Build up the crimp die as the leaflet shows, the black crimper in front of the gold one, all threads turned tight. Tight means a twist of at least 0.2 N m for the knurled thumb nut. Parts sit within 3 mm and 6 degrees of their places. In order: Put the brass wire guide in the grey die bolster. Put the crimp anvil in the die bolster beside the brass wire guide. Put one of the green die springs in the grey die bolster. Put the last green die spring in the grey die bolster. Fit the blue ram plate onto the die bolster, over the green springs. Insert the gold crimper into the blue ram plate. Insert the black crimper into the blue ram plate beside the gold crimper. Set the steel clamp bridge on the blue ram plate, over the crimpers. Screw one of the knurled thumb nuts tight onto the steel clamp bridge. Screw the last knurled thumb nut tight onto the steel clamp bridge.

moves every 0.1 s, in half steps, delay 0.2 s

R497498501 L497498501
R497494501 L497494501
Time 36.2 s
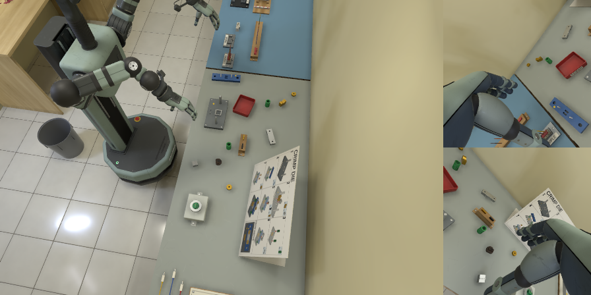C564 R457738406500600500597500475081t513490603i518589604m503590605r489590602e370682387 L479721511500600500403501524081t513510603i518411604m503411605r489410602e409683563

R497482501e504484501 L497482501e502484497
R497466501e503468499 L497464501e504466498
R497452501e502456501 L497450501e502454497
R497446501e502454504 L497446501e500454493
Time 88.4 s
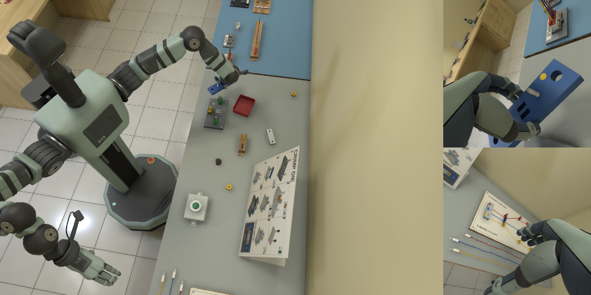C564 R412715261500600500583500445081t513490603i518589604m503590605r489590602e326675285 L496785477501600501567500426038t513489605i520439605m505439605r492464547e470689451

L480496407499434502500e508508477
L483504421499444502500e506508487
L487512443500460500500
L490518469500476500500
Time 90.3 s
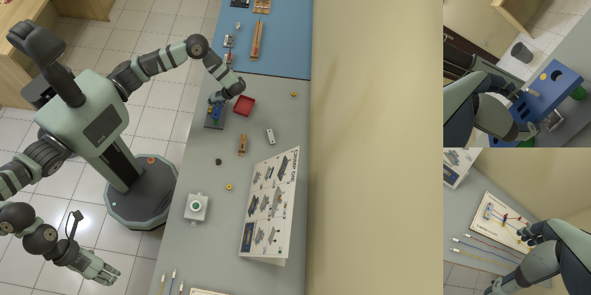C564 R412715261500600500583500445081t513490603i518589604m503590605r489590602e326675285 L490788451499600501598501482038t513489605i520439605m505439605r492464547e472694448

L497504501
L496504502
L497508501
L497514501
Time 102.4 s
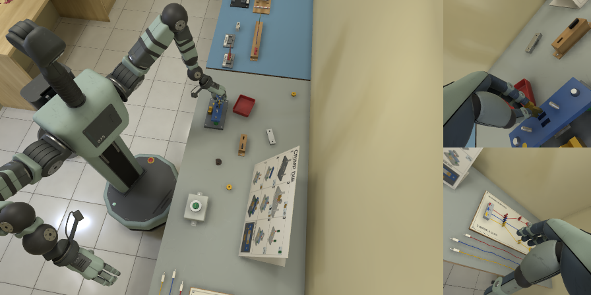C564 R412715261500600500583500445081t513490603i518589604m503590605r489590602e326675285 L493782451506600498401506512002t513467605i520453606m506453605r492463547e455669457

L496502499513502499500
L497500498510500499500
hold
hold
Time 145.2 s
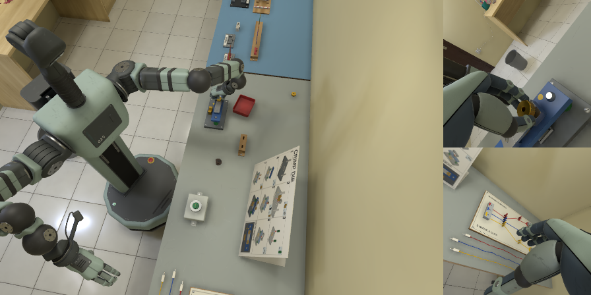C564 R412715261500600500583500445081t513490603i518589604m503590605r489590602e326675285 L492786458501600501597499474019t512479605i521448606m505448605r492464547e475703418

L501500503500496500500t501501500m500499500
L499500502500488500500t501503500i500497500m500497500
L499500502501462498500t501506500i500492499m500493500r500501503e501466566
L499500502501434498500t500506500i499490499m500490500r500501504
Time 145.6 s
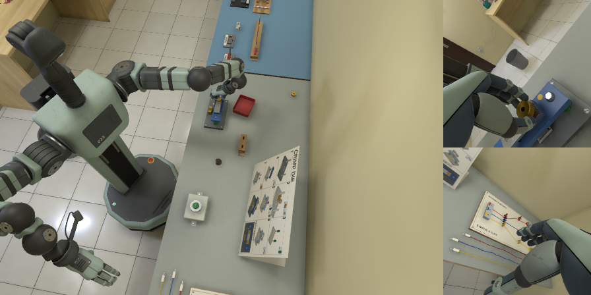C564 R412715261500600500583500445081t513490603i518589604m503590605r489590602e326675285 L492786458501600501597500477022t512480605i521446606m505446605r492464547e475703420

L497498501500408500500t500503500i499493499m500493500r500501504
L498498503500392500500t500499500i499497500m500497500r500501505
L499498502500384500500t500499500i499500500r500501504
L498498499500384500500t500499500r500501504
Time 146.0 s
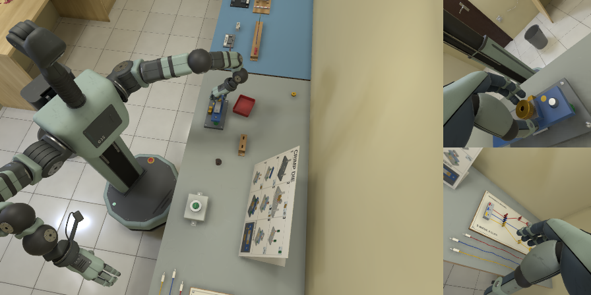C564 R412715261500600500583500445081t513490603i518589604m503590605r489590602e326675285 L492786458500600502596499529036t513486605i520437605m505437605r492465551e473695446

L498498496500384500500
L497498498500384500500e455462564
L496500499502386501500
L497500501502386501500
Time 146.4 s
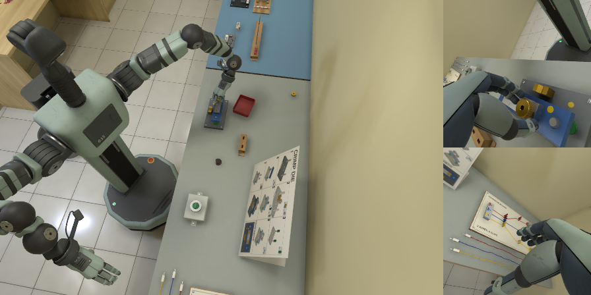C564 R412715262500600500583500445081t513490603i518589604m503590605r489590602e326675285 L493786458499600501541500591035t513484605i520437605m505437605r492466555e464688465

L499498502503386499500
L500496500501386498500
L500498500501384498500
L499498502503384499500e491464474
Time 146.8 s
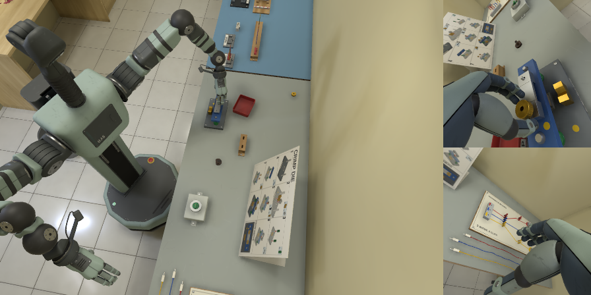C564 R412715262500600500583500445081t513490603i518589604m503590605r489590602e326675285 L492786458498600500460499592035t513484605i520437605m505437605r492466556e457679469

L498498503502386501500
L499498502502388501500
L500498500501400498500
L500498500501412498500
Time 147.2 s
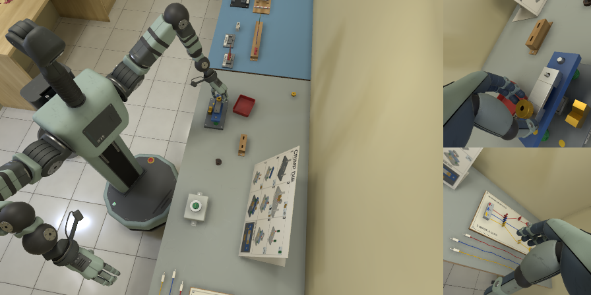C564 R412715261500600500583500445081t513490603i518589604m503590605r489590602e326674285 L492786458498600498405498531035t513484605i520437605m505437605r492466556e455672462

L499500502503418499500e520488424
L499500502502420501500e514496447
L501498503501418498500e514506468
L499498504501416498500e521516468
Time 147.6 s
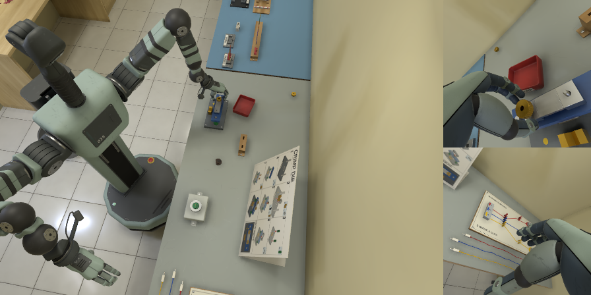C564 R412715261500600500583500445081t513490603i518589604m503590605r489590602e326675285 L493786458499600499405499469035t513484605i520437605m505437605r492466556e459669449

L499498504503408499500
L499496504503398499500e529522432
L499498502503392499500
L499498502503386499500
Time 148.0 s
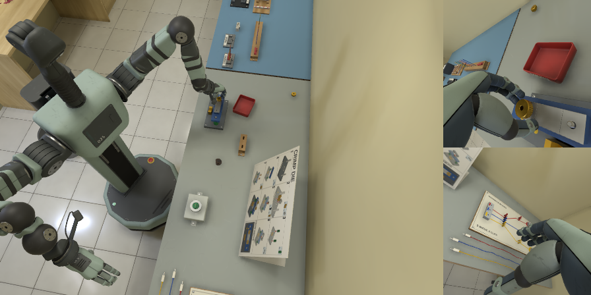C564 R412715262500600500583500445081t513490603i518589604m503590605r489590602e326675285 L493786458501600498442499419035t513484605i520437605m505437605r492466556e463673439

L498500503502382501500
L496500502500382500500
L496500502500384500500
L496500502500386500500
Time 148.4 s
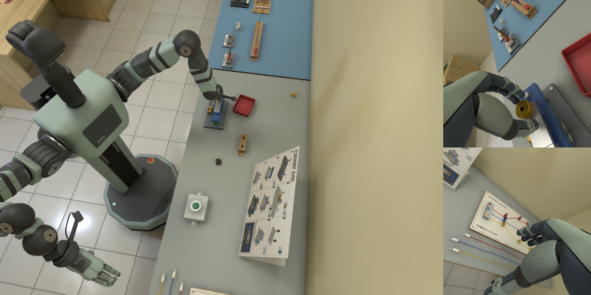C564 R412715261500600500583500445081t513490603i518589604m503590605r489590602e326675285 L493786458502600500521499402035t513484605i520437605m505437605r492466556e468680436

L496500502500384500500
L497500501500384500500
L497498501500386500500
L497498501500388500500
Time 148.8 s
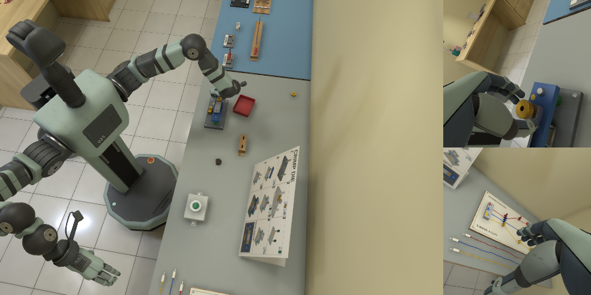C564 R412715261500600500583500445081t513490603i518589604m503590605r489590602e326675285 L493786458502600501587499451035t513484605i520437605m505437605r492466556e471689444

L496500502499400502500
L497500501499418502500
L498498499500452500500
hold
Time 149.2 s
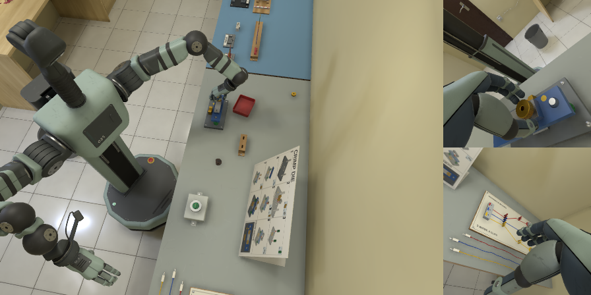C564 R412715262500600500583500445081t513490603i518589604m503590605r489590602e326675285 L492786458500600501597500525035t513484605i520437605m505437605r492466556e469696460

hold
hold
L497498501500500500500t500498500i500502500m500501500
Lt500495500i500505500m500505500
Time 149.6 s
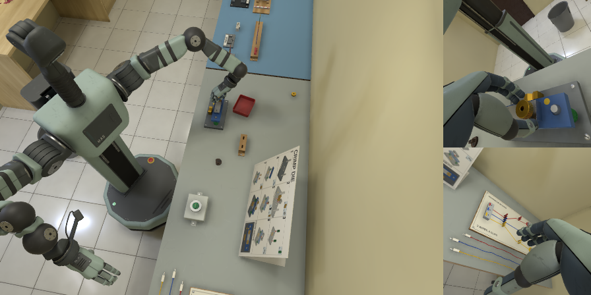C564 R412715261500600500583500445081t513490603i518589604m503590605r489590602e326675285 L493786458500600502592499538035t513484605i520437605m505437605r492466556e469697462

Lt500495500i500505500
Lt500495500i500505500m500505500
Lt500496500i500506500m500505500
Lt500496500i500506500m500505500
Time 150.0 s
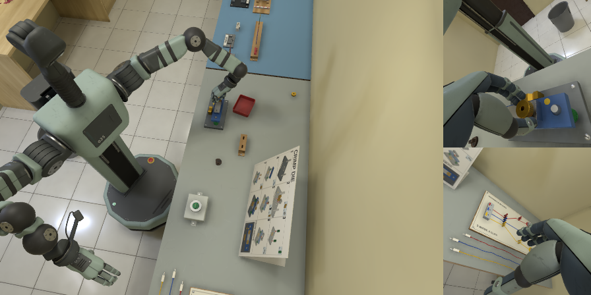C564 R412715262500600500583500445081t513490603i518589604m503590605r489590602e326675285 L492786458500600502592500539026t513480605i520441605m505441605r492466556e469697462

Lt500495500i500506500m500505500
Lt500496499i500503499m500501499
Lt501488497i499506498m500504498r500500498
Lt502480493i498510496m500508496
L497500501500506500500t502479492i498511496m499509496r500500497
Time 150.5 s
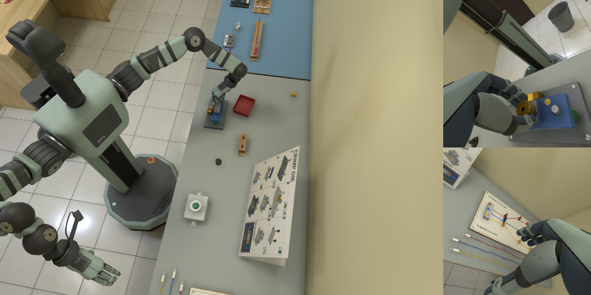C564 R412715261500600500583500445081t513490603i518589604m503590605r489590602e326675285 L492786458500600502592500539020t513477605i520445606m505445605r492466555e469697462

L497498501500532500500t502479492i498513496m499510496
L497498501500564500500r500500498
L497498501500592500500t502480493r500500498
L496498499498608499500r500500498
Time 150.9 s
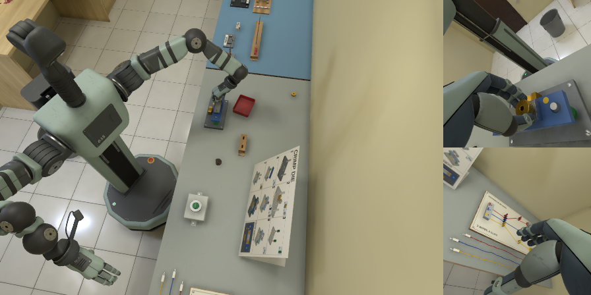C564 R412715262500600500583500445081t513490603i518589604m503590605r489590602e326675285 L493786458500600501599500516018t513476604i520445606m504446604r492466552e471695455

L497498501498614499500
L496498502498616499500t500479493m500508497r500500498
L498498503500616500500
L498498503500614500500
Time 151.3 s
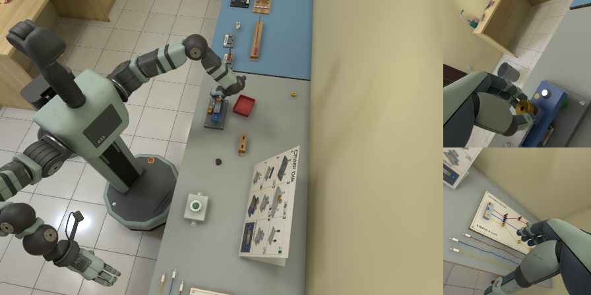C564 R412715261500600500583500445081t513490603i518589604m503590605r489590602e326675285 L493786458501600501579499439018t514476604i520446606m504447604r492466550e471686441

L499498502498614499500m501508497r500499498
L499498502498616499500t500485495i499509497m501505498
L499500502498616499500t500483495i499510497m501506498
L499500502498616499500t500481493i499511496m500507497r500499499
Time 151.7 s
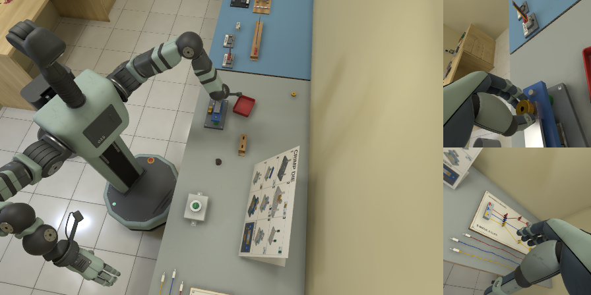C564 R412715261500600500583500445081t513490603i518589604m503590605r489590602e326675285 L493786458501600499507499400018t513477604i520446606m505446605r492465548e466677435

L500498500498614499500t500478492i498512496m500508497
L500500500497608501500r500499499
L499500502498598499500t501479493e476480554
L499500502498588499500e481484528
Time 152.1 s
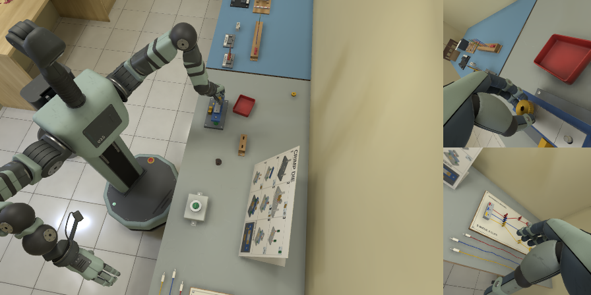C564 R412715261500600500583500445081t513490603i518589604m503590605r489590602e326675285 L493786458500600498432499426018t512476604i520446605m505446605r492464547e462672443

L499500502500582500500e488494521
L500500500500582500500e494506534
L499500502498584499500e493514558
L499500502498588499500
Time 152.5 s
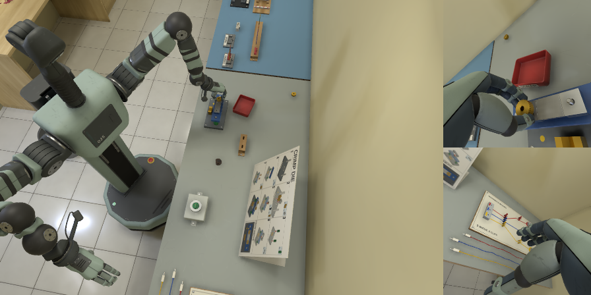C564 R412715261500600500583500445081t513490603i518589604m503590605r489590602e326675285 L493786458499600499402499478018t512476604i520446605m506446605r492464546e459670450

L499500502498600499500
L500500500498612499500
L500500500498618499500
L500500500500618500500
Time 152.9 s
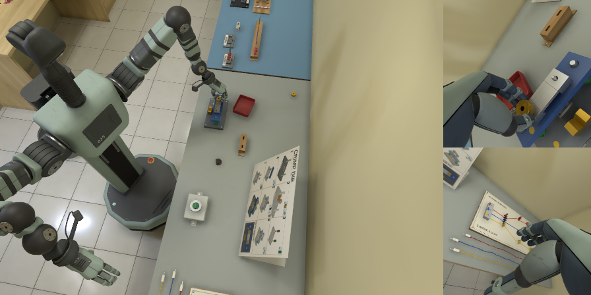C564 R412715262500600500583500445081t513490603i518589604m503590605r489590602e326675285 L492786458499600499412499547018t512476604i520446605m506446605r492464546e457675463

L498500499500618500500
L498498499500618500500e522544510
L498498499499616502500
L497498501500616500500
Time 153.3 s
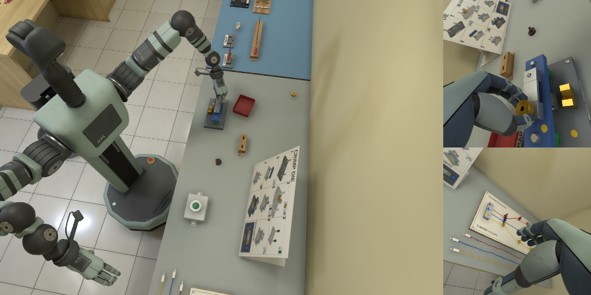C564 R412715261500600500583500445081t513490603i518589604m503590605r489590602e326675285 L492786458499600501478499598018t512476604i520446605m506446605r492464546e461683465

L497498501500618500500
L497498501500618500500
L497498501500616500500t503479493
L497498501500616500500
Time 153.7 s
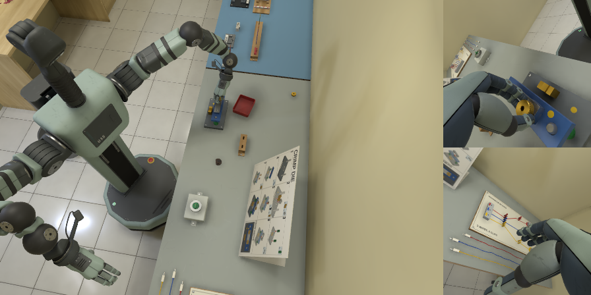C564 R412715261500600500583500445081t513490603i518589604m503590605r489590602e326675285 L493786458499600502558499581018t512476604i520446606m506446605r492464546e468692459

L496500499500616500500
L496500499499614502500e523524359
L496498499499598502500
L497498501498578499500
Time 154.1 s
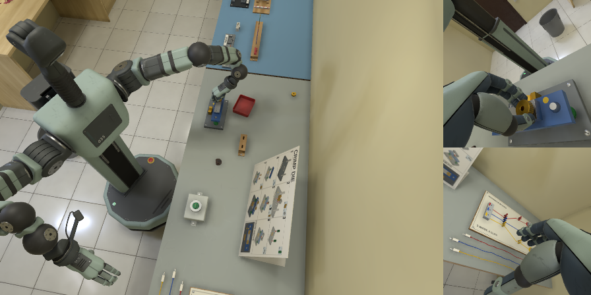C564 R412715261500600500583500445081t513490603i518589604m503590605r489590602e326675285 L493787458501600502600499510018t513476604i520446606m506446605r492464546e475698435

L497498501498544499500
L497498501500516500500
hold
hold
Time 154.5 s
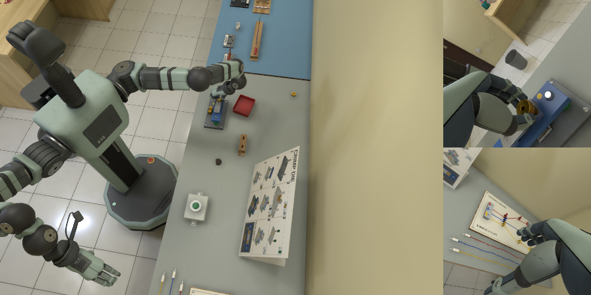C564 R412715261500600500583500445081t513490603i518589604m503590605r489590602e326675285 L492787458501600501596499473018t514476604i520446606m506446605r492464546e474702418

hold
hold
L498498503
hold
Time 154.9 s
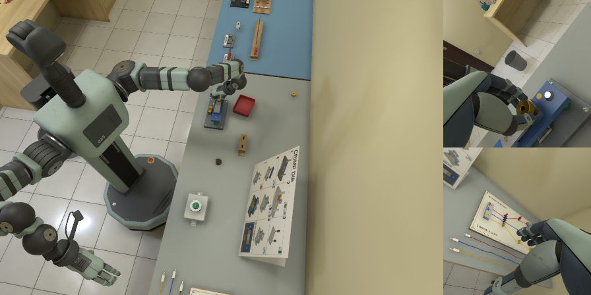C564 R412715261500600500583500445081t513490603i518589604m503590605r489590602e326675285 L492787458501600501596500473018t514476604i520446606m506446605r492464546e474702417

hold
Lt501480493
L496498502500498500500t500490498i499506499m500504499
Lt501500500i500499500m500500501
L496500502500498500500t500501500m500499500
L499500502500498500500
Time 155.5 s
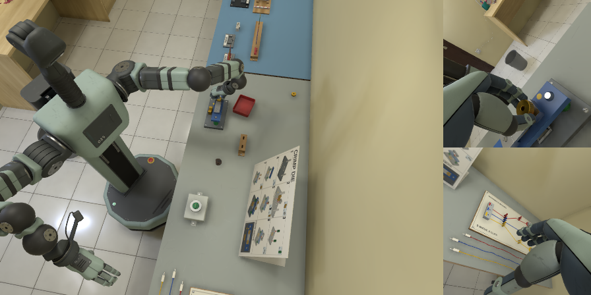C564 R412715261500600500583500445081t513490603i518589604m503590605r489590602e326675285 L492786458501600502597500474020t513478605i520445606m506446605r492464546e474702418

L499500502500496500500t500500499i500499500m500499500
L499500502500490500500t500501500i500498500m500498500
L499500502500466500500t500504500i500494500m500494500r500500501
L497500501500436500500t500506500i500493500m500491500r500501504
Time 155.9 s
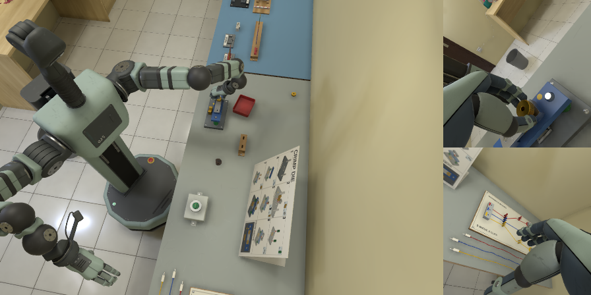C564 R412715261500600500583500445081t513490603i518589604m503590605r489590602e326675285 L492787458501600502598500478023t513479604i520444606m505444605r492464546e475702420

L498498503499410497500t499505500m500494500r500502505
L498498503501394498500t499502500r500502506
L497498501500386500500r500501505
L498498499500384500500
